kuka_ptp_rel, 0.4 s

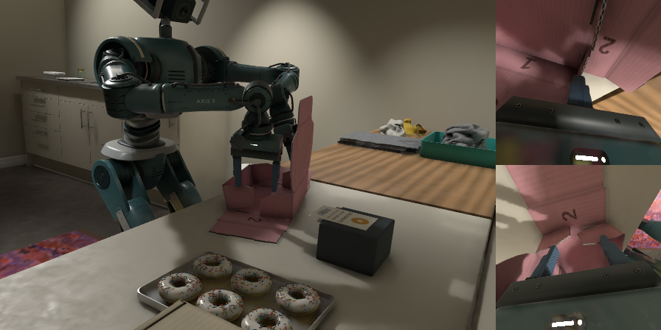R joints 75 43 -71 72 88 -93 -77, 548 -274 882, -5 18 -98, -97 -24 1, 78. L joints 89 10 -99 84 67 -74 94, 539 -21 875, 40 -3 -92, -23 97 -13, 0. Torso joints 345. Base. Camera 982 -1088 1157, -48 84 -24, 86 50 5

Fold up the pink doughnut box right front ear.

R: PTP_REL {A1 -0.89, A2 -1.58, A3 -0.23, A4 -3.33, A5 -0.73, A6 1.29, A7 -2.01}
R: GRIP(56.0)
L: PTP_REL {A1 -0.04, A2 -0.06, A3 0.00, A4 -0.16, A5 0.03, A6 0.03, A7 -0.09}
